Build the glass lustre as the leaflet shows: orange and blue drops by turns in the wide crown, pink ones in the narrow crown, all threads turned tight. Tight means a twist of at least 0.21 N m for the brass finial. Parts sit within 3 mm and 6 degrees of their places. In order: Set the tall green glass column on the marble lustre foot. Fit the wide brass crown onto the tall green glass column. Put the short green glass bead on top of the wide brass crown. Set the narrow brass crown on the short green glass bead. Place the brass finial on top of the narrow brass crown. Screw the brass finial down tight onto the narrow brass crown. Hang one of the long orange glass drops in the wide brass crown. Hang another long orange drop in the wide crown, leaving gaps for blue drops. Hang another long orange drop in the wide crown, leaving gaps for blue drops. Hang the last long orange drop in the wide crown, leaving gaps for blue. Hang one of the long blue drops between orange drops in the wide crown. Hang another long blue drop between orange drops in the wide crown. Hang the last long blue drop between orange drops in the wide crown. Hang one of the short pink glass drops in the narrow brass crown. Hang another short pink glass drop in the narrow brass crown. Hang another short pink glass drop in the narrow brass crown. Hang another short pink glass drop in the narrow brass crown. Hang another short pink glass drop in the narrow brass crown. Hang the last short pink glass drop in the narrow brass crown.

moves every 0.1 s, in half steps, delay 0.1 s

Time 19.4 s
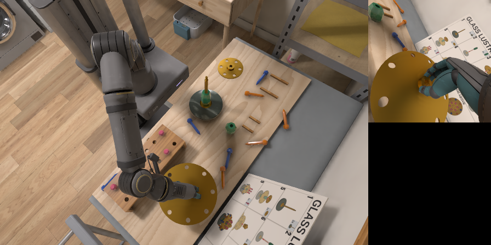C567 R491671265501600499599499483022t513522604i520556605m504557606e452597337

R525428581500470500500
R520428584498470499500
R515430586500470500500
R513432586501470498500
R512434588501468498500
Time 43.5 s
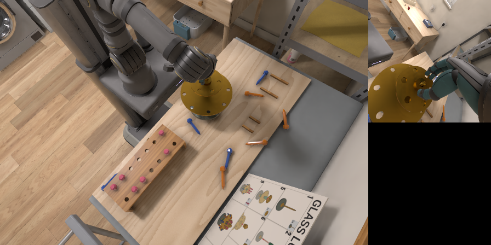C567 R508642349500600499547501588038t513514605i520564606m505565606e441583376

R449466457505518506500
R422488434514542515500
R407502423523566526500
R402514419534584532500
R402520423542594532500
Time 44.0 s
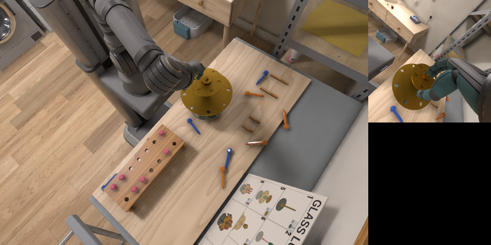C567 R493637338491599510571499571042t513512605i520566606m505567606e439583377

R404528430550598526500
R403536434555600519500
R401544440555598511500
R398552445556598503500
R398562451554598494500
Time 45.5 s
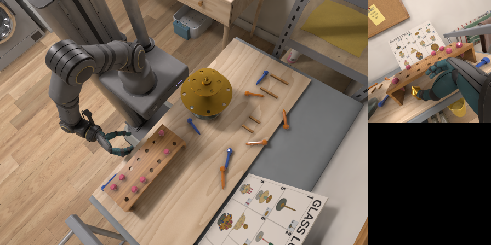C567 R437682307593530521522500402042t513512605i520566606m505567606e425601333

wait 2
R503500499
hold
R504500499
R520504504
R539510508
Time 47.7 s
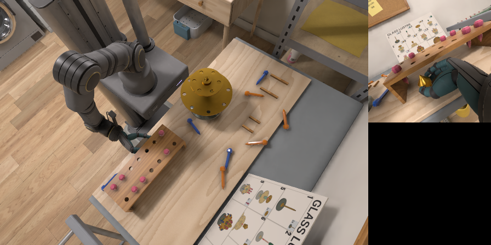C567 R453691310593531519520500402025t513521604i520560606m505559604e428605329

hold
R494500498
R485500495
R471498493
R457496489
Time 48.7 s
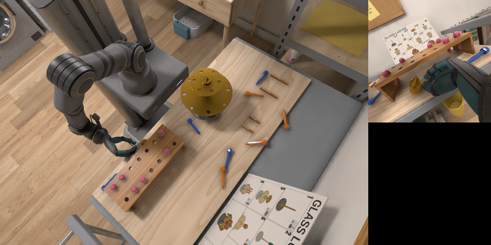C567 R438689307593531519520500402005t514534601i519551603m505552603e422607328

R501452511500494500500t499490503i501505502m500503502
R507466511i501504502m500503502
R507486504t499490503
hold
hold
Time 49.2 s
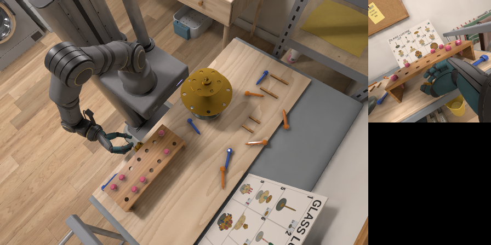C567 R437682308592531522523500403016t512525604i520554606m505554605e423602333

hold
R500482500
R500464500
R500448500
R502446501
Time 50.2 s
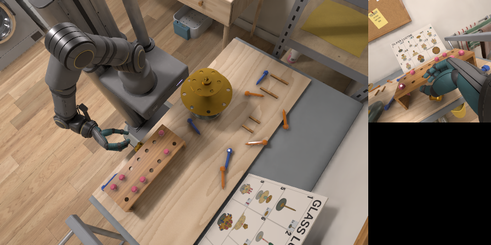C567 R437672308592531522523500403017t512524605i520554606m505554605e427595340

hold
B499501500
B492506500
B480515500
B467525499
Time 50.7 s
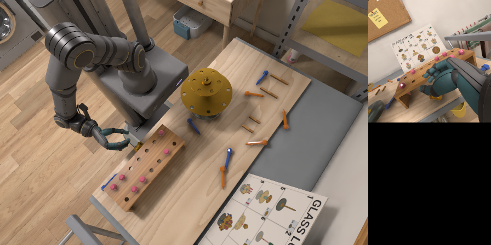C567 R437672310592531522523500403017t512524605i520554606m505554605e426595342

B458532499
B453535499
B453535500
B456533500
B463527500
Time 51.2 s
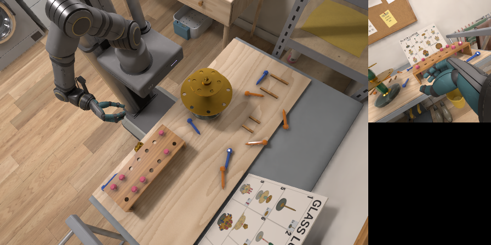C567 R430672338593531521523500403017t512524605i520554606m505554605e420595367

B474519499
B487510499
hold
hold
hold
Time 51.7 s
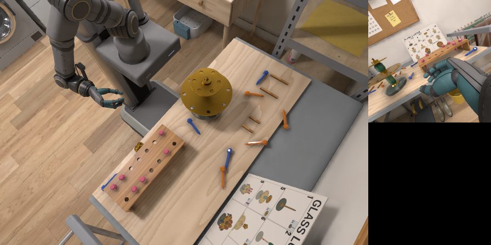C567 R427672349593531521522500403017t512524605i520554606m505554605e417595381

hold
hold
hold
R505502485499498502500
R509504465499494504500t500494500i500506500m500506500
R518504436491482508500t500489500i500511500m500512500
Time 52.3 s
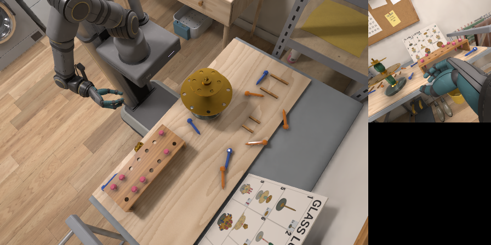C567 R427672348592531521523500403017t512524605i520554606m505554605e417595381

R525506413484468510500
R531512392474458509500
R535518381470454503500
R534524379469462490500
R527530381474474477500
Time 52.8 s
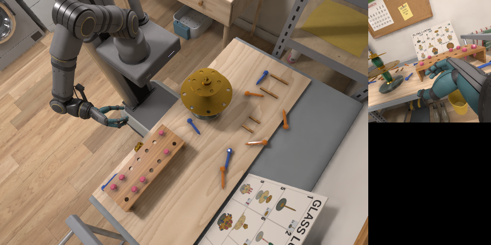C567 R432675330583540538546489412039t512514605i520565606m505566605e418604370

R513528385477490466500e447616442
R499524389482502463500e433618460
R485514407489508469500e441598480
R482508431493510481500
R487502462
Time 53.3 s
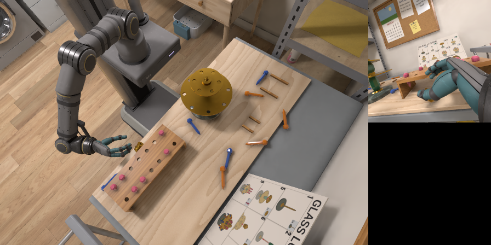C567 R434680305586529541550465421040t512513605i520565606m505566605e408628358

R495500484
hold
hold
hold
R505516504
R510534507500502500500
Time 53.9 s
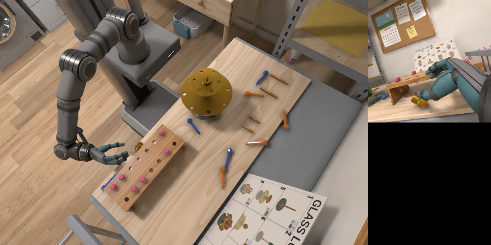C567 R433680300589526538546462420040t512513605i520565606m505566605e406633357

R517550512498506499500
R525552514
R531546514497506501500
R536536513t501504500i500496500m500497500
R532522512t501506500i500494500m500495500
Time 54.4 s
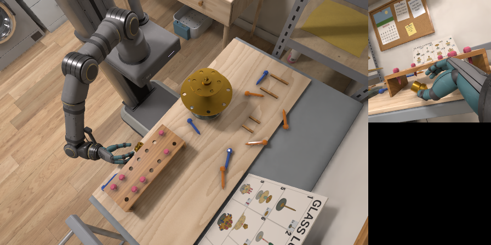C567 R436689302590526535543461419040t512513605i520565606m505566605e407636356

R525514508i500494500
Rt500505500i500494500m500495500
R506502500t500504500m500495500
Rt500502500i499498500m500499500
Rt500506498i499497499m500499499
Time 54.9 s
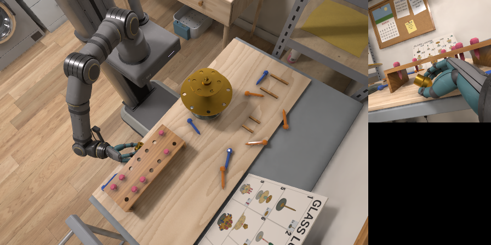C567 R441693303590527534543461419028t513519605i521558606m505560605e408636356

R502500501t500511497i499495498m500497498
hold
Rt500510498i499493499m500494499
hold
hold
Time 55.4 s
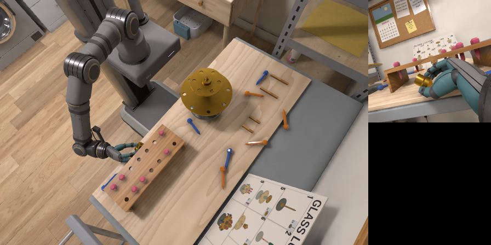C567 R441693304590527534543461419026t513521604i520558605m505561605e409635356

R500496500
R499492502t500511497i499494498
R497486503
R497482503
R497484503
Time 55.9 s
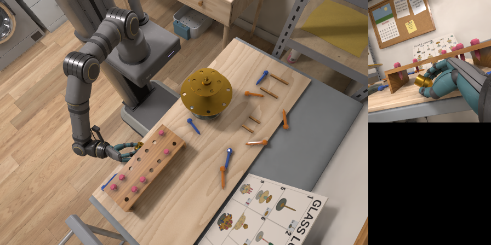C567 R441692304590527534543461419025t512520604i520556605m505560605e409634356

hold
hold
hold
R499492502
R497484503
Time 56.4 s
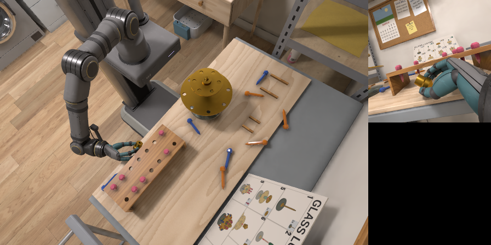C567 R440690304590527534543461419025t512520604i520556605m505560605e408633356

R494472505t503511498i499496499
R494462506
R494442506499500502500
R499422504500502506500
R508398500496506520500
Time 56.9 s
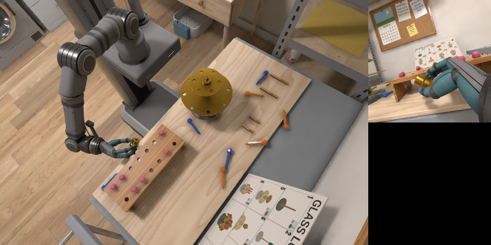C567 R439682305590528534543461418025t513520604i520556605m505560605e408627358

R520384496492510533500
R528378496485512548500
R537380497482512559500
R544382499476512570500
R552382502472512577500
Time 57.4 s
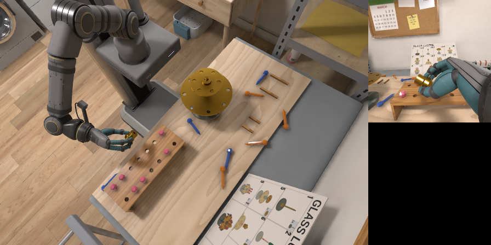C567 R444657304578558523548469418025t514520604i520556605m505560605e418602372

R565382508466510582500t500511497i500496499m500495498
R574382513464506583500
R586390520462502582500
R594402527461500578500
R602422536458496573500
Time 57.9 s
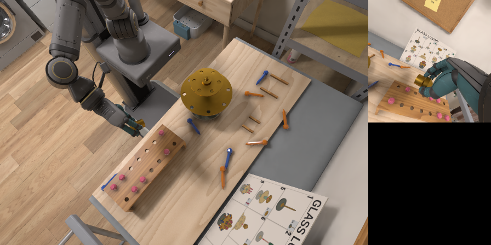C567 R458634306528596499560482422025t513521604i520556605m505560605e430585400

R603440540458494567500
R604460549458492560500
R603476553459490556500
R602492563457486556500
R599504571457484556500
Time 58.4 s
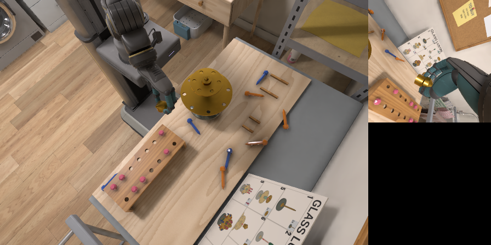C567 R480623316481593468571490430025t513521604i520556605m505560605e431583416

R596516580454482555500
R593528590452482552500
R585540598452484546500
R577546602457486537500
R561546594469490526500
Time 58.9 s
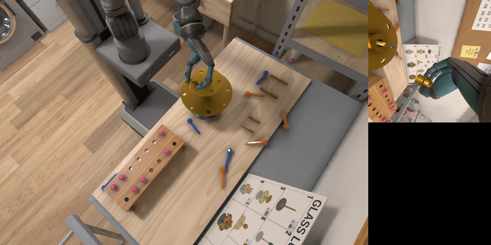C567 R500628335455562436581499442025t513521604i521556605m505560605e433583420

R546544581480494517500
R530538560
R519530539495500503500
R509518519
R504508508500500500500
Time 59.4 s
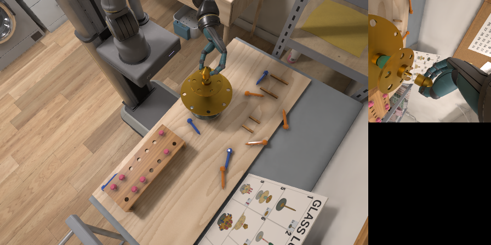C567 R509636350452548427583499445025t513521604i521556605m505560605e437584416

hold
hold
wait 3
R499500497t499510498m500494498
R499500496
hold
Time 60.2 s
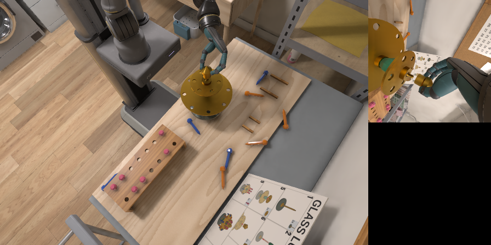C567 R509637351452548427583500445025t513521604i521556605m505560605e438584415

hold
hold
R500504500505506506500
R501510503508516509500
R504516499508532507500
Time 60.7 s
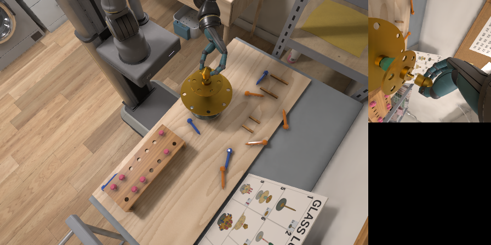C567 R509638350450549428582502443025t513521604i521556605m505560605e438584415

R506518495506546502500
R507518492502552501500
R505516491499550502500
R502512494497534501500
R501506498
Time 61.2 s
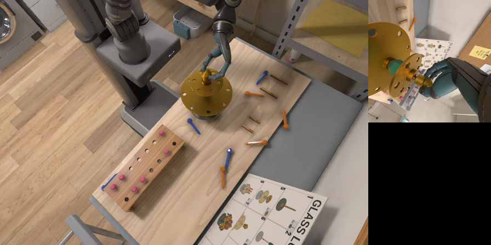C567 R509641350428549451558505419025t513520604i521556605m505560605e451589399

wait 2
Rt500508499i499497500m500496499
R499498497502498501500t500503500i500499500m500498500
Rt500499500i500501500m500501500
R497498497501500498500t500499500i500501500m500501500
Rt500498500i500502500m500502500
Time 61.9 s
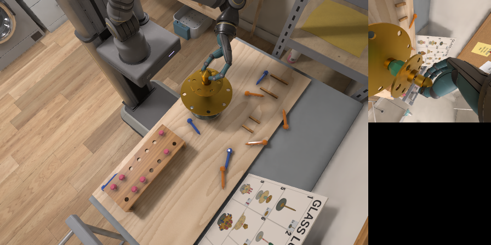C567 R510642350426549453556505417027t513519605i521557605m505560605e454591397

R500498500500502500500t500498500i500503500m500503500
R511492505t500494500i500508500m500506500
R525484514t500498500i500504500m500501500
R540474525t500495500i500506500m500504500
R547466529501498498500m500501500
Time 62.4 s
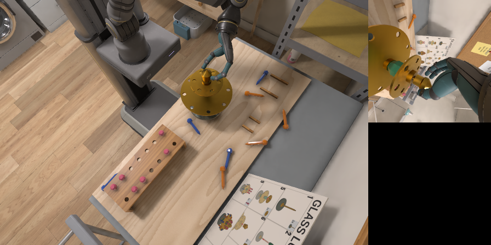C567 R511640351426549454555505417037t513515605i521563605m505565605e455591397

R538458520509488490500i499503500e499500502
R521454507519474481500t500499500
R502458494527458475500
R494466494529444475500
R489474495530436478500
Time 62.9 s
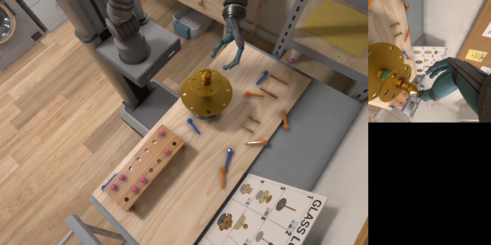C567 R519632355438560450566507425042t513512605i520567605m505567605e451589399

R489480495531436482500
R490482493530438484500
R491482489529442486500
R490482486529444488500
R488486484528442490500
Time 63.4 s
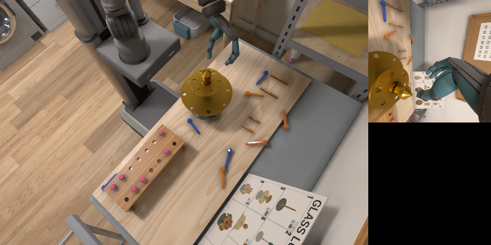C567 R517628354472579445594510467042t513512605i520567605m505567605e435584421

R484492483533436494500
R481494481537428497500
R479498481544416501500
R478500483549406505500
R480506483551404512500
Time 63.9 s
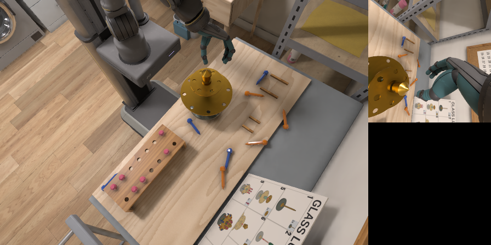C567 R514627351500592461598508519042t513512605i520567605m505567605e433583416

R479510485547408519500
R476518490540426521500
R475522494531448520500
R482518498519472512500
hold
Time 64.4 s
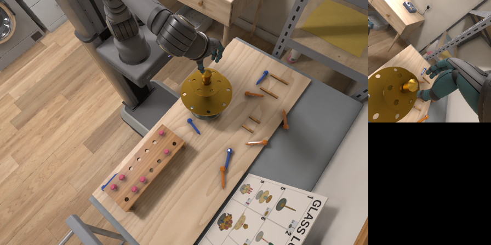C567 R509629349503600496567501574042t513512605i520567605m505567605e445590390

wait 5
R500500500
hold
hold
R499516502
R499532502501500503500
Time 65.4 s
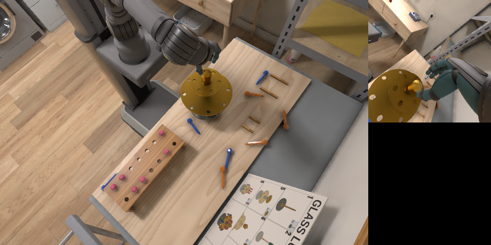C567 R508631349500600500563500577042t513512605i520567605m505567605e446592388

R499542502
R500542500t500503500i500497500m500497500
R500534500t500505500i500492500m500492500
R501526498t500505500i500495500m500495500
R501514498t500505500i500495500m500495500
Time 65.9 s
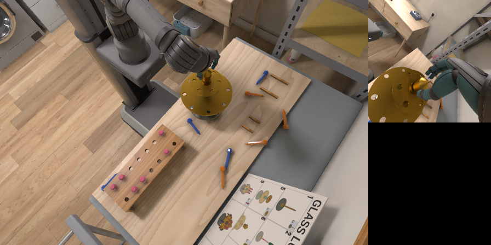C567 R508639350499600500563500578037t513514605i520564605m505563605e446592388

Rt500505500i500496500m500496500
Rt500505500i500496500
Rt500503499i500499499m500499499
Rt501507498i500498499m500498499
Rt501511497i500496499m500496498
hold
R500498500500504500500i499495499m500494499
